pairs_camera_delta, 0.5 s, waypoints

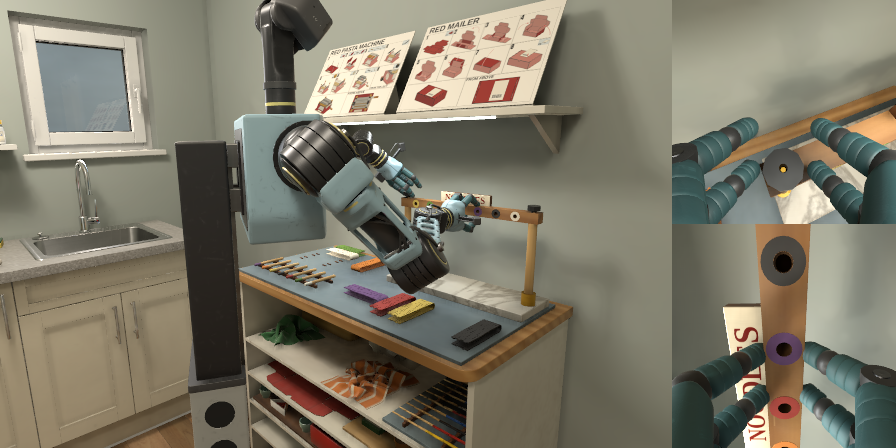R 378 -38 1254, 70 -17 69, 3 98 21, 21, tips 18 -18 131, 19 19 131, -19 19 131, -19 -18 130. L 239 -114 1431, 72 59 36, 32 18 -93, 37, tips 19 27 131, 19 -26 131, -19 -27 131, -19 27 131. Base. Camera 1368, -2 -98 -20

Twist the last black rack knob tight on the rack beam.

R: position x=+1 y=+4 z=+2 rotation rx=-0.4 ry=-0.1 rz=+0.0 grip=-14 thumb thumb_x=+0 thumb_y=+32 thumb_z=-17 index index_x=+1 index_y=-45 index_z=-33 middle middle_x=+1 middle_y=-44 middle_z=-31 ring ring_x=+1 ring_y=+46 ring_z=-38 | L: position x=+0 y=-2 z=+3 rotation rx=+0.1 ry=-12.2 rz=-3.7 grip=-19 thumb thumb_x=+0 thumb_y=-14 thumb_z=-2 index index_x=+0 index_y=+17 index_z=-4 middle middle_x=+0 middle_y=+16 middle_z=-3 ring ring_x=+0 ring_y=-16 ring_z=-4 | base forward=+0 left=+0 turn_left=+0.0
